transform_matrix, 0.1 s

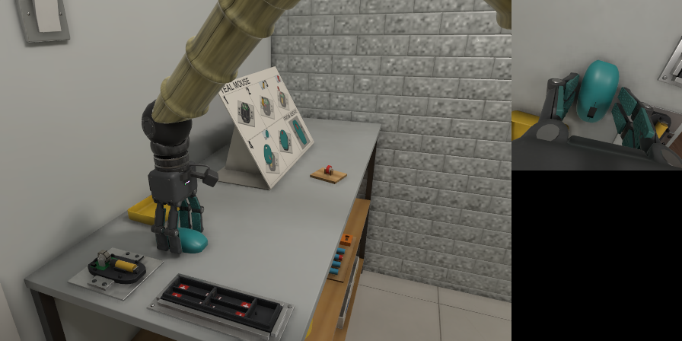R 808 -377 781, -1 0 -100, 30 96 0, 68. Camera 591 237 1178, 9 -92 -38, -100 -9 -2
matrix: -0.955 0.296 -0.006 0.808 0.296 0.955 0.003 -0.377 0.007 0.001 -1.000 0.781; gripper: 0.068

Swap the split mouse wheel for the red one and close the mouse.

matrix: -0.955 0.295 -0.006 0.808 0.295 0.955 0.003 -0.377 0.007 0.001 -1.000 0.794
